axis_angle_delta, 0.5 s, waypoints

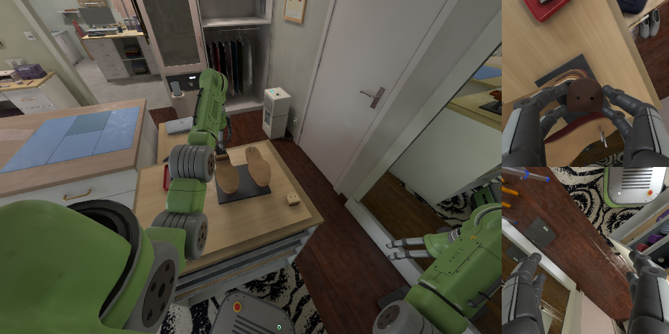R 425 -420 106, 0 0 -100, 0 100 0, 126, tips 18 -74 147, 18 74 147, -18 74 147, -18 -74 147. L 626 350 218, 0 0 -100, 100 7 0, 50, tips 18 32 147, 18 -34 147, -18 -35 147, -18 34 147. Base. Head 20 47. Camera 109 27 693, 64 23 -73, 34 -94 0

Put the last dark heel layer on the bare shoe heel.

right rotation: 0.32 -0.95 0.01 0.1; index: 0.0 0.0 0.0; middle: 0.0 0.0 0.0; ring: 0.0 0.0 0.0
left position: 4.0 -9.7 0.0; rotation: 0.00 0.00 -1.00 45.9; gripper: 3.5; thumb: 0.0 -0.6 -0.1; index: 0.0 0.9 -0.1; middle: 0.0 0.9 -0.1; ring: 0.0 -0.8 -0.1
base: -0.1 0.0 0.0
head: -0.7 0.0
